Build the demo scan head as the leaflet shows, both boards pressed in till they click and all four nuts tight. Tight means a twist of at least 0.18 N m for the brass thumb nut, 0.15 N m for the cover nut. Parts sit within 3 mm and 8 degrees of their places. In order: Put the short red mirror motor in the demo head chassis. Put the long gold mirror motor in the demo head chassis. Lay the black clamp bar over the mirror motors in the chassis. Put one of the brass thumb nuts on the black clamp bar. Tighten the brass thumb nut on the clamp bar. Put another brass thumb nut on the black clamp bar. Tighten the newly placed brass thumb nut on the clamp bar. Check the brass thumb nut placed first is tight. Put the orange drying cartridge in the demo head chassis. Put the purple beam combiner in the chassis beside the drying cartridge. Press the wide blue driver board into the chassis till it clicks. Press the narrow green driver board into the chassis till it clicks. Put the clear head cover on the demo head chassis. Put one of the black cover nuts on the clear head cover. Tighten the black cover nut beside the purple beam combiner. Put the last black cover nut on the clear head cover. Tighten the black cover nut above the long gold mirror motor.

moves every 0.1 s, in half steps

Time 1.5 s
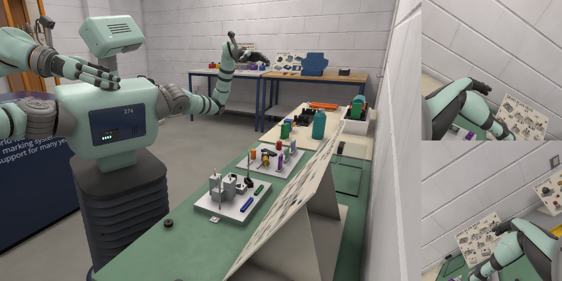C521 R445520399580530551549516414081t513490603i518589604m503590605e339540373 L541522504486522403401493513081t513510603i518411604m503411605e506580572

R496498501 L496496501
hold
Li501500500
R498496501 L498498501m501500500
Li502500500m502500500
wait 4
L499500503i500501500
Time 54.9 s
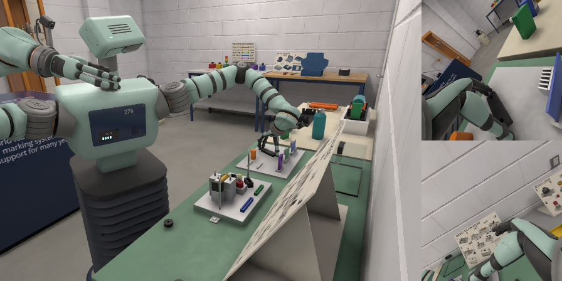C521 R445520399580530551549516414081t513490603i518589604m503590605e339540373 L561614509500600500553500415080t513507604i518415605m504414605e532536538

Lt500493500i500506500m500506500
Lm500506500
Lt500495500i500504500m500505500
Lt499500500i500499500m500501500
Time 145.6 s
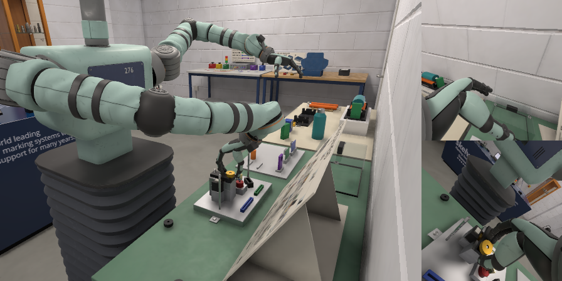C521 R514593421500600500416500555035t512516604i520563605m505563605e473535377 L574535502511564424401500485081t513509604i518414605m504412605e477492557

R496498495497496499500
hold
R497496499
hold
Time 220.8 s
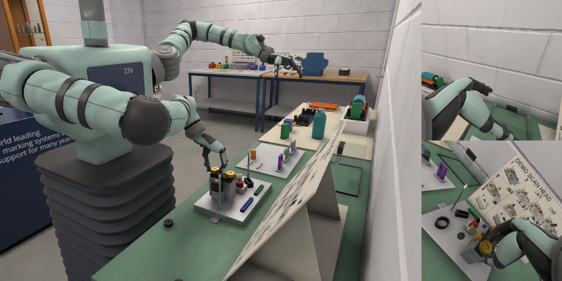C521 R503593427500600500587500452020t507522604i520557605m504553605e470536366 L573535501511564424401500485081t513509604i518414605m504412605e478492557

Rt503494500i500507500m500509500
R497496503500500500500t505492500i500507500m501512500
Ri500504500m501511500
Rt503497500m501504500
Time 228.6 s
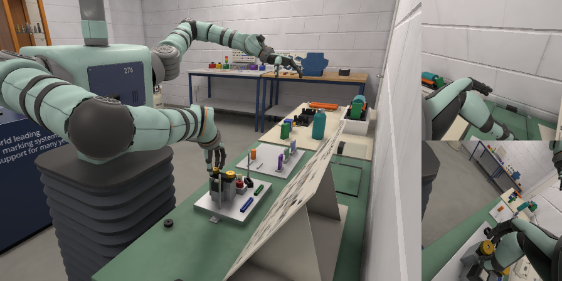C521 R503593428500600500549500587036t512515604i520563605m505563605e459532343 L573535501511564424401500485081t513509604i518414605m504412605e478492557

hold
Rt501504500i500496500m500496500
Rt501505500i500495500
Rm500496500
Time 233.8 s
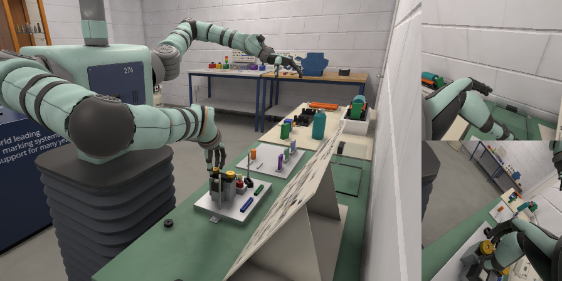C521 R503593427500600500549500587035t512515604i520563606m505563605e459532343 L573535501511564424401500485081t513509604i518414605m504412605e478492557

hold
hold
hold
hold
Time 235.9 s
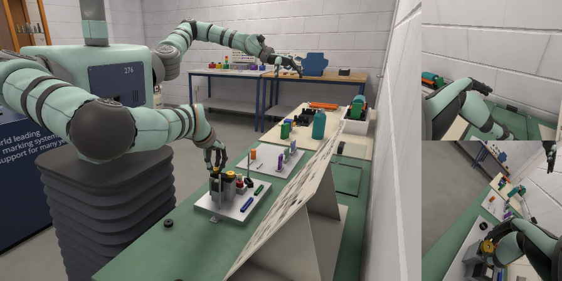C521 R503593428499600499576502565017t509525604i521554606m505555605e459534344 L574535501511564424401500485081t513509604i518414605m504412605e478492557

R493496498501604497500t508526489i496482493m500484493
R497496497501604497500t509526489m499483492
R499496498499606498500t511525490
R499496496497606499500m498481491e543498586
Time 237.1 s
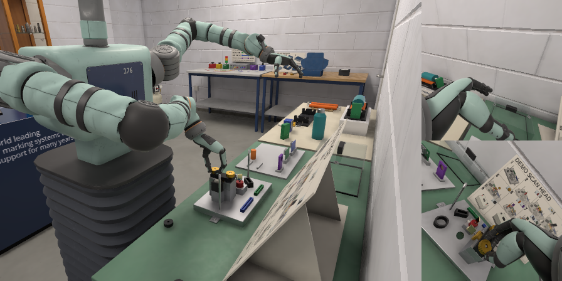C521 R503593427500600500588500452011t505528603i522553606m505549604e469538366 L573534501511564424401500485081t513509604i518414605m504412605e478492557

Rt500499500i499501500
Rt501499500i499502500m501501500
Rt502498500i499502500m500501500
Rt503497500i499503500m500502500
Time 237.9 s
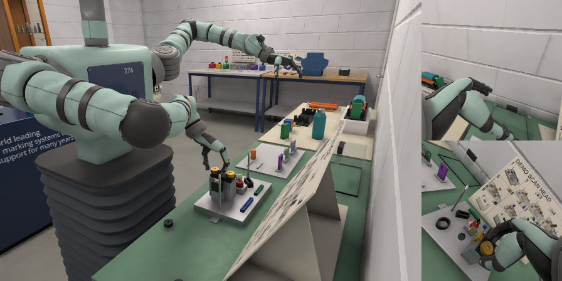C521 R503593428500600500588500452036t511515604i520563605m505564605e470538366 L573535502511564424401500485081t513509604i518414605m504412605e478492557

Rt501501500m500499500
Rm500498500
hold
hold
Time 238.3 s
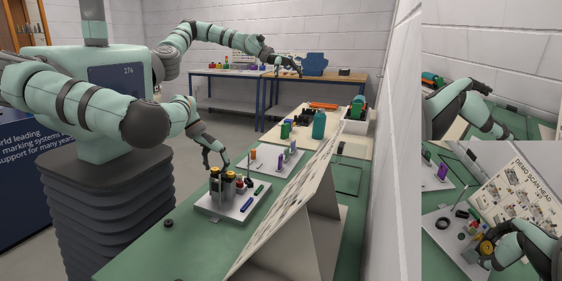C521 R503593428500600500587500452035t512515604i520563605m505563605e470538366 L573535501511564424401500485081t513509604i518414605m504412605e478492557

hold
hold
hold
hold
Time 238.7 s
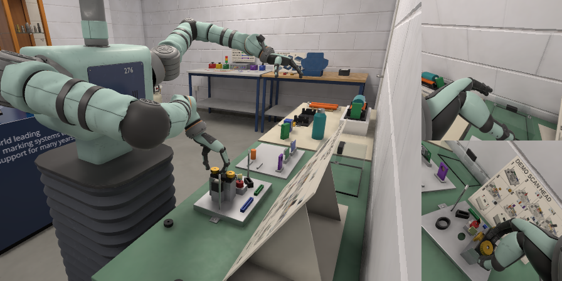C521 R503593428500600500587500452035t512516604i520563605m505563605e470538366 L573535501511564424401500485081t513509604i518414605m504412605e478492557

hold
hold
hold
hold
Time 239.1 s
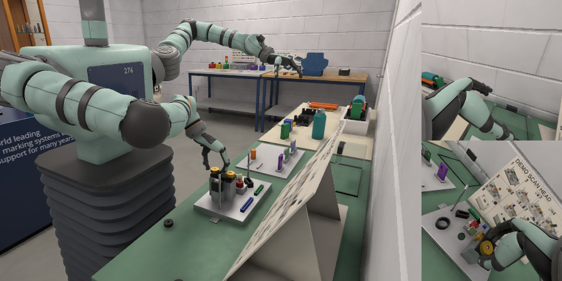C521 R503593428500600500587500452035t512516604i520563605m505563605e470538366 L573535501511564424401500485081t513509604i518414605m504412605e478492557

hold
hold
hold
hold
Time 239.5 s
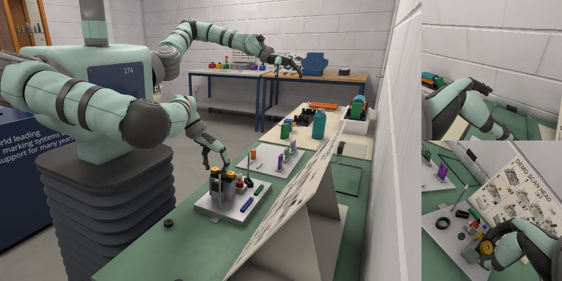C521 R503593428500600500587500452035t512516604i520563605m505563605e470538366 L573535501511564424401500485081t513509604i518414605m504412605e478492557

hold
hold
hold
hold
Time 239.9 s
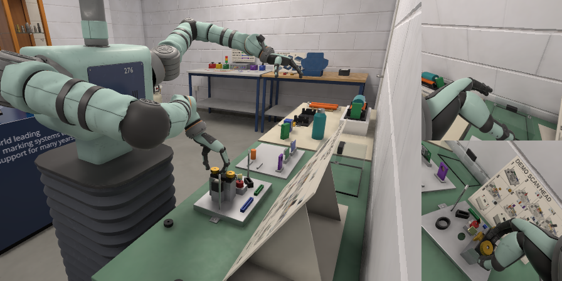C521 R503593428500600500587500452035t512516604i520563605m505563605e470538366 L573535501511564424401500485081t513509604i518414605m504412605e478492557

hold
hold
hold
hold
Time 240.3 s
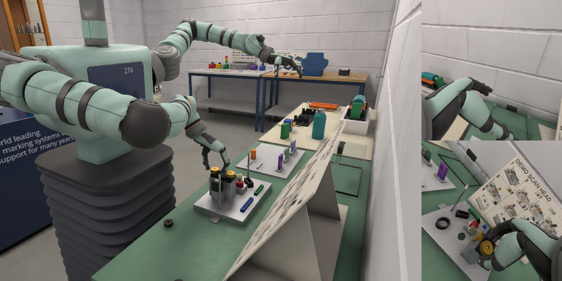C521 R503593428500600500587500452035t512516604i520563605m505563605e470538366 L573535501511564424401500485081t513509604i518414605m504412605e478492557

R497482499
R497466499500498500500
R501468497500488500500
R504478494500476500500
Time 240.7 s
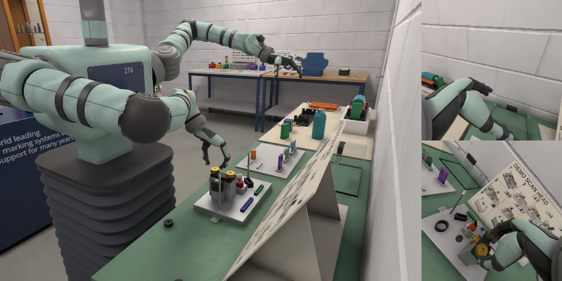C521 R503588428500600500589500455035t512516604i520563605m505563605e470535364 L573535501511564424401500485081t513509604i518414605m504412605e478492557

R505488492500468500500
R508496493500466500500
R508498493500464500500
R508498493502464499500
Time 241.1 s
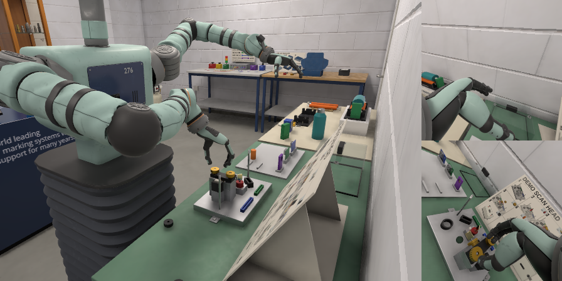C521 R505587426500600500598500479035t512516604i520563605m505563605e466539358 L573535501511564424401500485081t513509604i518414605m504412605e478492557

R508498493502464499500
R508496493499464498500
R508496493499464498500
R506498493502464499500
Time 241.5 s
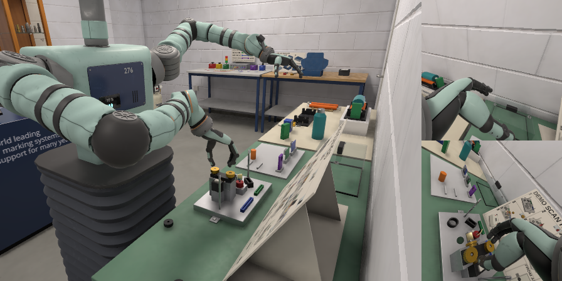C521 R508587425500600499600500507035t512516604i520563605m505563605e462540351 L573535501511564424401500485081t513509604i518414605m504412605e478492557

R506498493502466499500
R508496493500466500500
R508498493500464500500
R508498493500464500500
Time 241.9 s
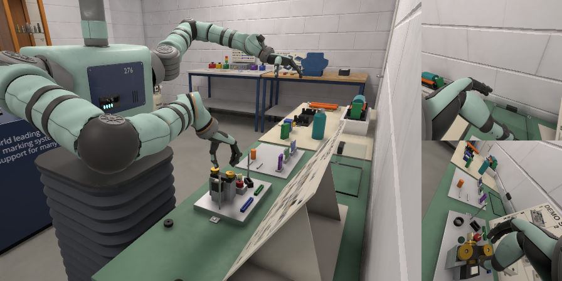C521 R510587424500600500595500530035t512516604i520563605m505563605e459540346 L573535501511564424401500485081t513509604i518414605m504412605e478492557

R507498491500464500500
R507498491500464500500
R508496493500464500500
R508498493500466500500
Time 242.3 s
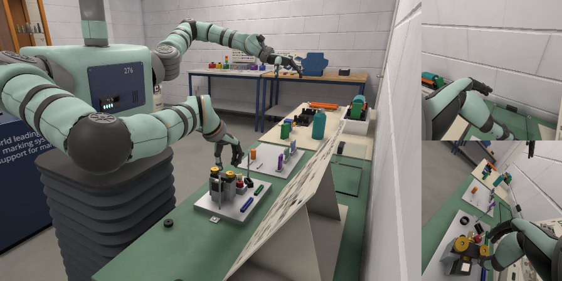C521 R512587422500600499581501558035t512516604i520563605m505563605e458538343 L573535501511564424401500485081t513509604i518414605m504412605e478492557

R506506493502470499500
R505514496502476499500
R501522497500486500500
R497526499
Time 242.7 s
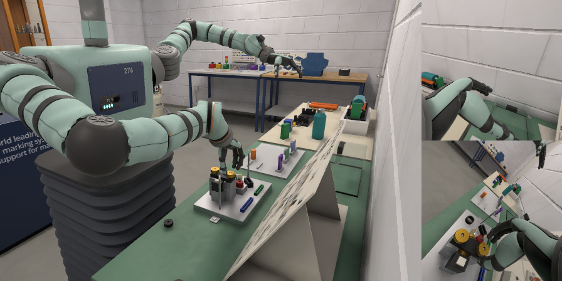C521 R514591421500600500570500572035t512516604i520563605m505563605e457540343 L573535501511564424401500485081t513509604i518414605m504412605e478492557

R497516499
R497504499
hold
hold
hold
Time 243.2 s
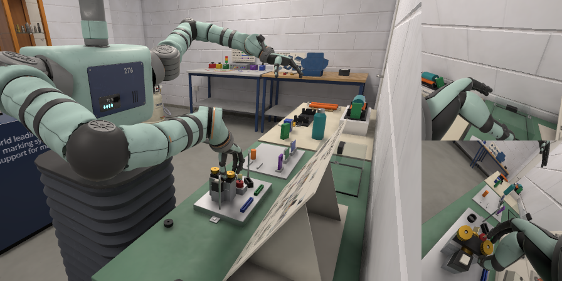C521 R514593421500600500569500572035t512516604i520563605m505563605e457541343 L573535501511564424401500485081t513509604i518414605m504412605e478492557

hold
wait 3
Rt500501500i500498500m500498500
Rt500504500i500496500m500496500
Ri500496500m500496500
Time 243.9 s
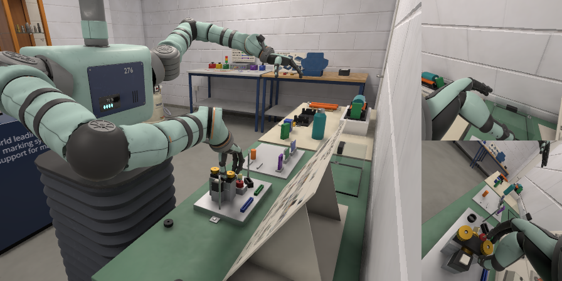C521 R514593421500600500570500572033t512517604i520562605m505562605e457541343 L573535501511564424401500485081t513509604i518414605m504412605e478492557

Ri500496500m500496500
Rt500503500i500496500m500496500
Rt500503500i500496500m500496500
Rt500503500i500496500m500496500
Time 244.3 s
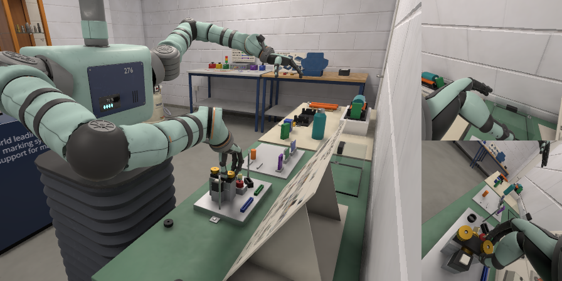C521 R514593421500600500570500572024t512520604i520557605m505557605e457541343 L573535501511564424401500485081t513509604i518414605m504412605e478492557

Rt500503500i500496500m500496500
Rt500503500i500498500m500496500
Rt501508499i499497499m500497499
Rt502518494i498492497m500492496
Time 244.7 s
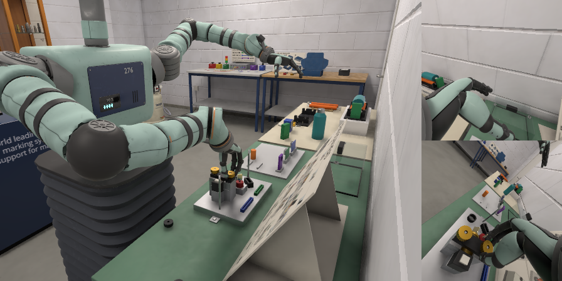C521 R514593421500600500570500572020t513522604i520555605m505554605e457541343 L573535501511564424401500485081t513509604i518414605m504412605e478492557

Rt503528489i498487495m499488494
R497496499500504500500m499488494
R496496500500540500500t503527489i498485495m499487494
R494498500500580500500e504522516
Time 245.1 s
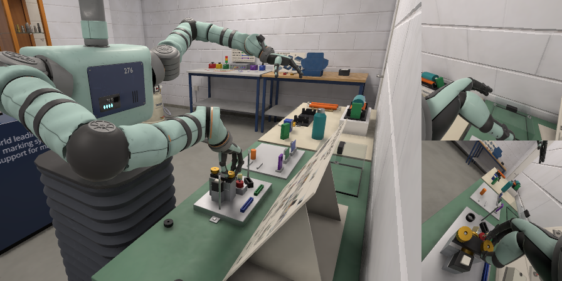C521 R514593421499600500578501562017t511524604i521554605m505554605e457542344 L573535501511564424401500485081t513509604i518414605m504412605e478492557

R494496500500598500500m500486494
R495496498499604498500
R495496498499604498500t510525490i497487495m500484493
R496496500500604500500
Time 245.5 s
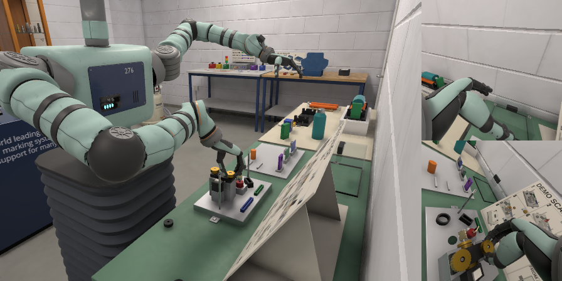C521 R514593421500600501600500491015t505526603i521554605m506554605e461547353 L574535501511564424401500485081t513509604i518414605m504412605e477492557

R496496501498604501500t513524490i497485494
R497496503497600499500
R499494509497564499500t515523490i497484494m498491496
Rt510524490i496485495m498491496
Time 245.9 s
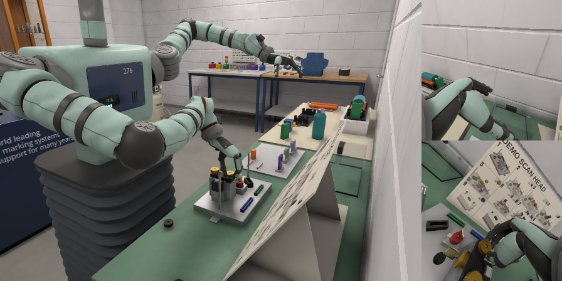C521 R513593419500600501575500434008t504530602i521552604m506548603e467548367 L573534500511564424401500485081t513509604i518414605m504412605e477492557

hold
R501494508i496484495m500490496
hold
Rt514518493
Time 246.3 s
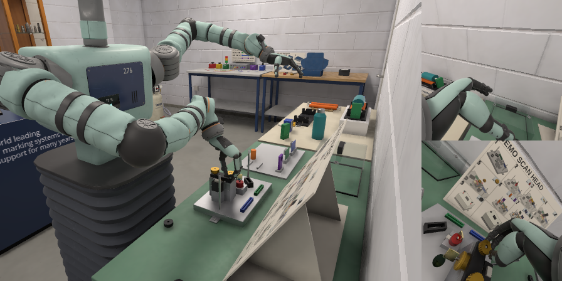C521 R514593420500600500572500430002t501534600i520552605m505546603e467548368 L573534501511564424401500485081t513509604i518414605m504412605e478492557

Rt512508498i499493497m500499499
Rt511491503i500505499m500511501
Rt510482504i500511500m501517502
Rt511481504i500511500m501517502
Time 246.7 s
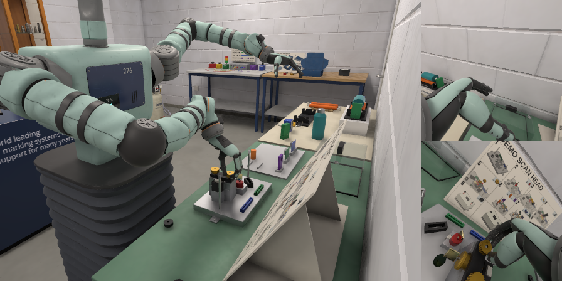C521 R513593420500600500572500431017t504526603i520557605m505555604e467548368 L573534501511564424401500485081t513509604i518414605m504412605e478492557

Rt512485502m501510501
Rt506493500i500503500m500503500
Rt501499500
Rt498502500i500499500
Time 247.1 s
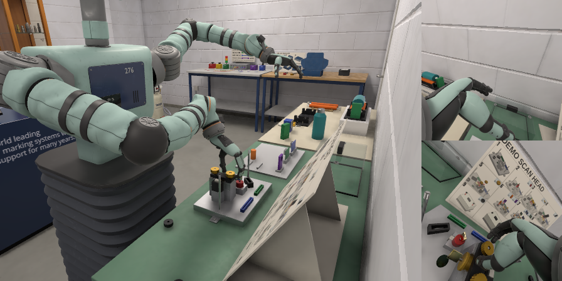C521 R514593421500600500572500431038t515513604i520564605m506564605e467547368 L574535502511564424401500485081t513509604i518414605m504412605e478492557

Rm500499500
hold
hold
hold
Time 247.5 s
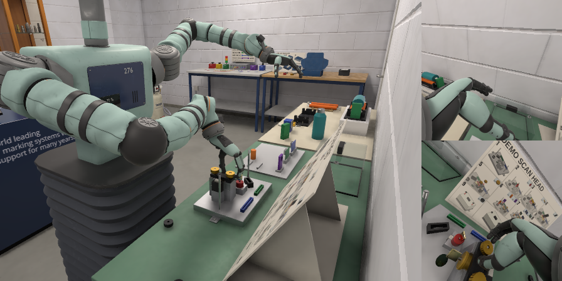C521 R514593421500600500572500431036t513515604i520563605m506563605e467547368 L573535501511564424401500485081t513509604i518414605m504412605e478492557

hold
hold
hold
hold
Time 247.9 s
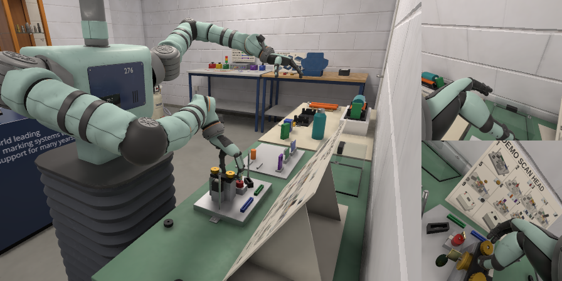C521 R514593421500600500572500431036t513515604i520563605m506563605e467547368 L573535501511564424401500485081t513509604i518414605m504412605e478492557

hold
hold
hold
hold
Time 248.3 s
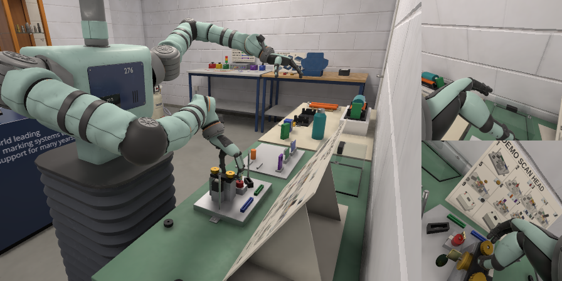C521 R514593421500600500572500431036t513515604i520563605m506563605e467547368 L573535501511564424401500485081t513509604i518414605m504412605e478492557

hold
hold
hold
hold
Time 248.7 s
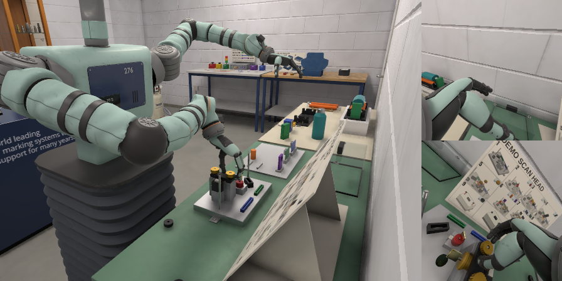C521 R514593421500600500572500431036t513515604i520563605m506563605e467547368 L573535501511564424401500485081t513509604i518414605m504412605e478492557

hold
hold
hold
hold
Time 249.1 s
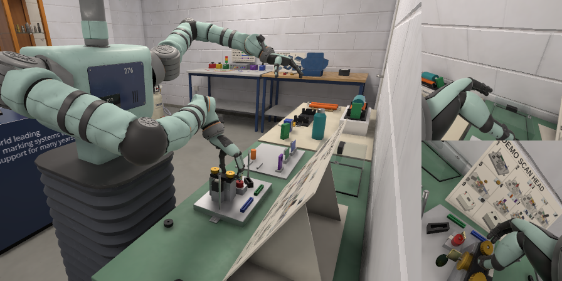C521 R514593421500600500572500431036t513515604i520563605m506563605e467547368 L573535501511564424401500485081t513509604i518414605m504412605e478492557

hold
hold
hold
hold
